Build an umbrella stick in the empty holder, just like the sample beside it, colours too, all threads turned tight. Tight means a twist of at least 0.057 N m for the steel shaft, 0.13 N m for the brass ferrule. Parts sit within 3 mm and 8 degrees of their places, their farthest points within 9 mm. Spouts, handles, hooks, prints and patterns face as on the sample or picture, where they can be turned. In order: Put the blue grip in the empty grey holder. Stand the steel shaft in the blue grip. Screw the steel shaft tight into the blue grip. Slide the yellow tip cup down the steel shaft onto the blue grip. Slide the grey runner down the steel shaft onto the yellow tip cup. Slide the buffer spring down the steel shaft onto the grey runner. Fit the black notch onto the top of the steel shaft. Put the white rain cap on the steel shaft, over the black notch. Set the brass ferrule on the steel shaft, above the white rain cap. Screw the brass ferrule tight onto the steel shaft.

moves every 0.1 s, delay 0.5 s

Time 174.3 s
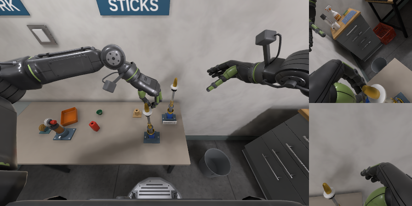C549 R556567338437574523534499594096t515488623i521606624m504606625r487607622l472604602e632550253 L497588322500600504401500516009t515464623i523439625m506439625r490459559l479461554e402543299 E500549

L500500497r500500502
L501500496t500495500i500504500m500504500
Lt500494499i500504500m500504500
Lt500494499i500504500m500504500
Lt500495500i500504500m500504500
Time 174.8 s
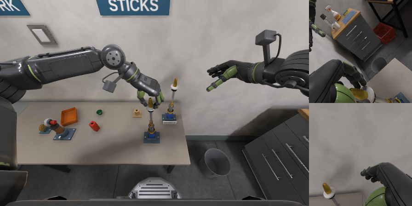C549 R556567338437574523534499594096t515488623i521606624m504606625r487607622l472604602e632550253 L497588322500600504401499516025t515474624i524433625m506433625r490459564l478461559e402543299 E500549

Li500504500m500504500
Lt500502500i500504500m500499500
Li500504500m500499500
Li500504500
Li500505500
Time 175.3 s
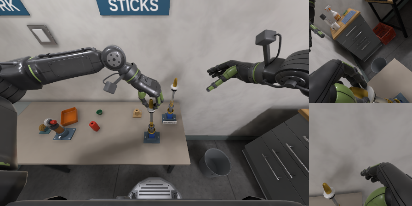C549 R556567338437574523534499594096t515488623i521606624m504606625r487607622l472604602e632550253 L497589321500600504401499516015t515468624i524438625m506437625r490459566l478461560e402543299 E500549

Li500505500
Lt500496499i499501499m500502499
Lt501490497i499502498m500504498r500500498l501500498
L499499499500503501500t501488497i499502498m500505498r500500497
L499500499501519501500t501491498i499504499l501500497
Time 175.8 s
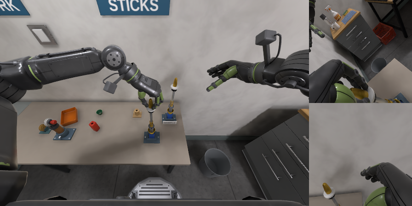C549 R556567338437574523534499594096t515488623i521606624m504606625r487607622l472604602e632550253 L497589321500600504401499516015t515470624i524444626m506437625r490459566l478461560e402543299 E500549

L499500498501537501500t501490498i499506499m499504499r500500497
L499500499500544502500t501489497i499507498m499506498r500500497l501500497
L500500499500545502500t499487496i498507497m500506498e538505518
L500500498501546502500t497485495i498508496m500506497r500500497l500500498
L499500498501546502500t494483494i498509496m500506497l500500498
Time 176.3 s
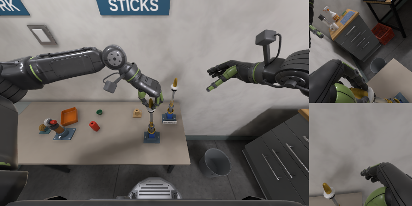C549 R556567338437574523534499594096t515488623i521606624m504606625r487607622l472604602e632550253 L497589321500600504404498528010t516467624i524444625m507439624r490459563l479461558e405545301 E500549

L499500498501546502500i499505498m500509496r500499497l500500498e543498512
L499500498501543502500t497484494i499505498m500509497l500499498e538493508
L499500498500528502500t497485494
Li499507498r499499498l500499499
Lt501489496m500502500l500499499
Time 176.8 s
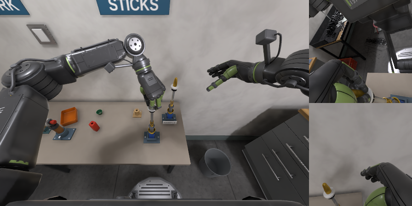C549 R556566338437574523534499594096t515488623i521606624m504606625r487607622l472604602e632550253 L497588321500600504458496591003t520463623i523449623m505440624r490460559l479461554e424548309 E500549

Lt499504504i501501502m501498504r500501509l500501507
Lt499504503i500501501
Lt499501502m501500502
Li499503499m500501500
Lt501491497i499506498m499504498r500500499l501500499
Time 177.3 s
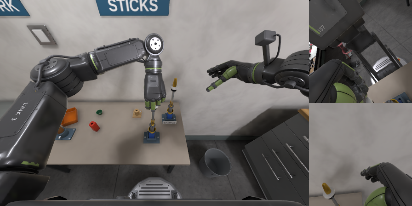C549 R555567338437574523534499594096t515488623i521606624m504606625r487607622l472604602e632550253 L497589321500600503499497600000t516456621i523449624m506448622r490458556l478459552e434547311 E500549

L499499499t502484493i498509496m499507496r500500497l501500497
Lt503482493i497510496m499508496r500500498l501500498
Lt502489495i498504498m500503498
Lt501509501i502489501m501487501r500500501l500500501
Lt500530502i501473502m500476502r500500502l500500502
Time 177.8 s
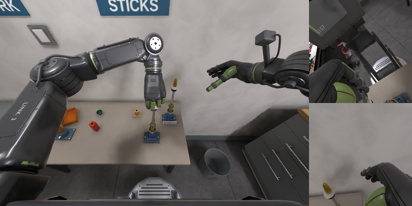C549 R556567338437574523534499594096t515488623i521606624m504606625r487607622l472604602e632550253 L497589321500600504499496600000t514458624i524449626m507447625r490460566l478461559e434547312 E500549

Lt500536502i501468501m500473502
Li500477499m500478500l500500502
Lt500516499i499488498
Lt501505500
Lt501501500
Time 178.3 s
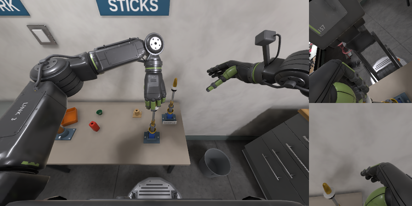C549 R555567338437574523534499594096t515488623i521606624m504606625r487607622l472604602e632550253 L497589321500600504498496600008t515463624i525441626m506437625r490460564l479461558e434547311 E500549

hold
Lt500499500
hold
hold
hold
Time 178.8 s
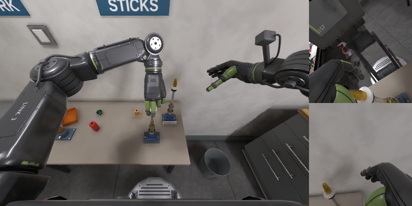C549 R556567338437574523534499594096t515488623i521606624m504606625r487607622l472604602e632550252 L497589321499600504498496600061t515492625i524416625m506416625r490460566l479461560e434547311 E500549

hold
hold
hold
hold
hold
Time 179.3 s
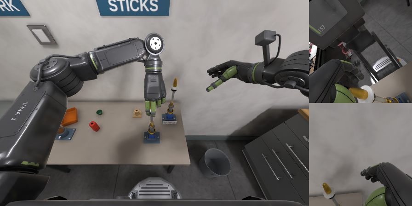C549 R555567338437574523534499594096t515488623i521606624m504606625r487607622l472604602e632550253 L497589321499600504498496600060t515491625i524416625m506416625r490460566l479461560e434547311 E500549

hold
hold
hold
hold
hold
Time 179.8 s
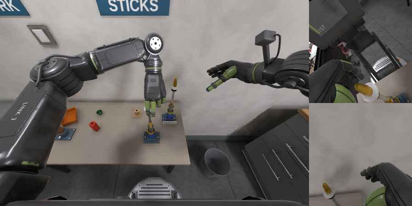C549 R556567338437574523534499594096t515488623i521606624m504606625r487607622l472604602e632550253 L497588321499600504498496600060t515491625i524416625m506416625r490460566l479461560e434547311 E500549

hold
hold
hold
hold
hold
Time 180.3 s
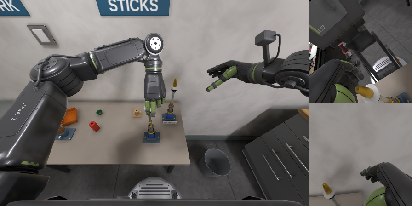C549 R556567338437574523534499594096t515488623i521606624m504606625r487607622l472604602e632550253 L497588321499600504498496600060t515491625i524416625m506416625r490460566l479461560e434547311 E500549

hold
Lt500488500i500512500m500512500
hold
Lt500489500i500512500m500512500
Lt500491500m500505500
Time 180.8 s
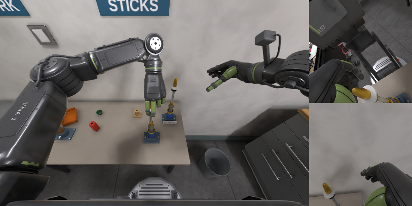C549 R556567338437574523534499594096t515488623i521606624m504606625r487607622l472604602e632550253 L497588321499600504498496600060t515491625i524416625m506416625r490460566l479461560e434547311 E500549

Lt500497500i500505500m500505500
Lt500497500m500504500
Lt500498499i499501500m500501500
Lt500490498i499504499m500504499r500500499l500500499
Lt500496499i500502500m500502500r499500500l500501500
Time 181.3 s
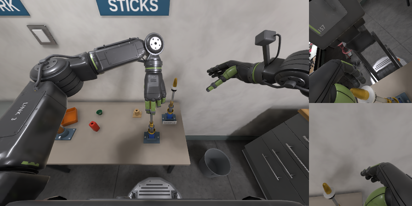C549 R556567338437574523534499594096t515488623i521606624m504606625r487607622l472604602e632550253 L497588321499600504498496600034t515479625i524429625m506429625r490460566l479461560e434547311 E500549

Lt501490498i500506499m500505499r500500498l500500498
L499499499500493500500t500503501i500499501m500499501r500500501l500500501
L499499499500480499500
L498499499500465498500t499506502
L497499499500453498500t500503501m500499500e460499490
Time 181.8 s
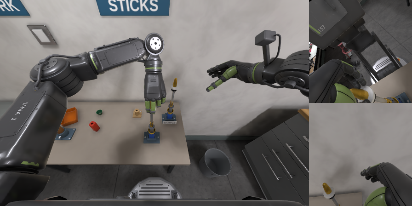C549 R556567338437574523534499594096t515488623i521606624m504606625r487607622l472604602e632550253 L497589321499600504498496600021t515470623i523434625m506434625r490460565l479461559e434547311 E500549

L497498500500448498500t500501500
L498497500500446498500
L500498499500446497500e459491480
L500498499500448497500
L500498499500452497500e475475481
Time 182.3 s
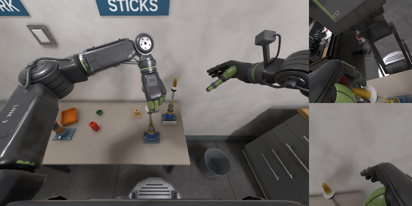C549 R555567338437574523534499594096t515488623i521606624m504606625r487607622l472604602e632550252 L497589321499600504452496587026t515474625i523433626m506433625r490460566l478461560e422547308 E500549

L500498498499458497500
L499498498499462498500
L499499498499464498500
L500499498499464498500
L500499498499464499500e505498504
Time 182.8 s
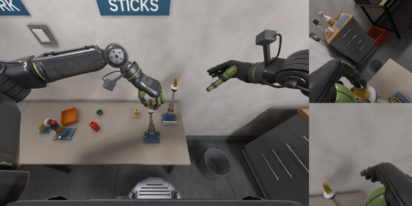C549 R556567338437574523534499594096t515488623i521606624m504606625r487607622l472604602e632550252 L497589321499600504400499507026t515474624i523433626m506433625r490460566l478461560e402540298 E500549

L499499498500464499500e510514511
L499500499500465499500
L499499501500473499500t500499500i500501500m500501500
L500499502500487499500
L499499501500496500500
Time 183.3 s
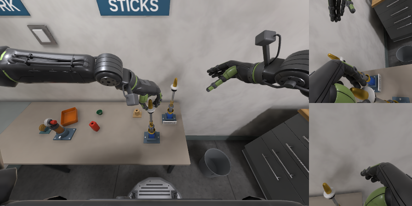C549 R556567338437574523534499594096t515488623i521606624m504606625r487607622l472604602e632551253 L497589321499600503419501441026t515474624i523433626m506433625r490460566l478461560e401532296 E500549

hold
hold
Lt500495500i500506500m500505500
hold
Lt500495500i500507499m500505500
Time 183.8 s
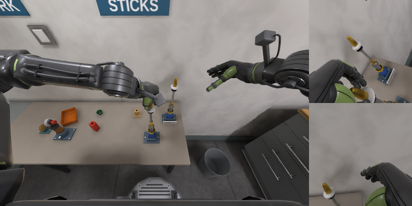C549 R556567338437574523534499594096t515488623i521606624m504606625r487607622l472604602e632550253 L497589322500600504447503415024t515473624i523434626m506434625r490460566l478461560e406533299 E500549

Lt500495500i500507499m500505500
Lt500501500i500506500m500505500
Lt500496499i500502500m500502499l500500499
Lt501487496i499504498m500504497r500500498l501500498
Lt502477492i498506496m499506496r500500497l501500497
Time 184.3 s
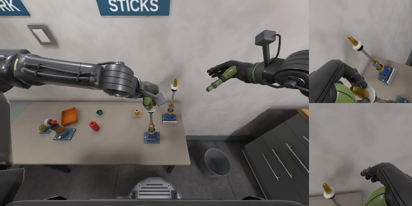C549 R556567338437574523534499594096t515488623i521606624m504606625r487607622l472604602e632550253 L497589322499600504447503415015t515469625i523440626m506438625r490460566l478461560e406533299 E500549

L499500499500502500500t502477492i498508496m499509496
L499499499500517500500i498510496m499510495r500500497l501500497
L498498499500533501500r500500497
L498498500501540501500i498511496l500500498e483505490
L499498500501540500500m500509496r500500497l500500498
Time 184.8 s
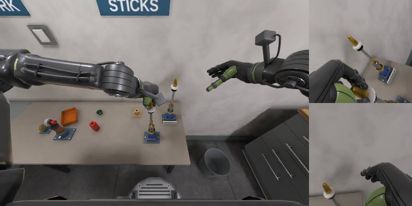C549 R556567338437574523534499594096t515488623i521606624m504606625r487607622l472604602e632550253 L497589322499600504447503415011t515467624i524442625m506440625r490460564l479461558e406533299 E500549

L499498500501538500500
L499499500501538501500t494481493i498512496m500507498r500500497l500499498e503526507
L499499500501539501500e508533511
L499500499501542501500t490481493m500505498r499499498l500499498
L499500498501542501500t488483493
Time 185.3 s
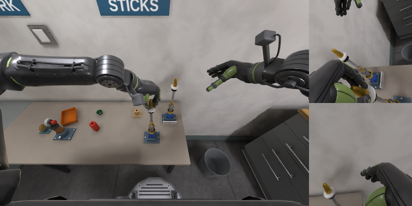C549 R556567338437574523534499594096t515488623i521606624m504606625r487607622l472604602e632550253 L497589322499600503410501456009t521466624i523441625m505442624r491460561l479461555e400536296 E500549

L499499498501527501500t484484493i498513495
Lt482484493i498515494m501504498r500499499l500499499
hold
L499499498500501500500
Lt481483493m501502499r500498499
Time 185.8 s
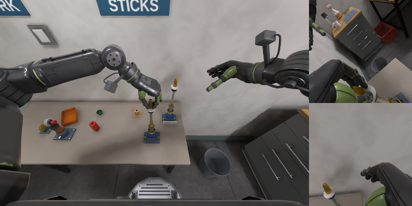C549 R556567338437574523534499594096t515488623i521606624m504606625r487607622l472604602e632550253 L497589322500600503404499529003t527462623i523441626m505446623r490460557l479459552e405549301 E500549

hold
Lt489487496i498511497r500499500
Lt495496499i499504499m500501500r500501500
Lt500501500i500499500m500499500
Lt499504500i500497500m500496500r500501500
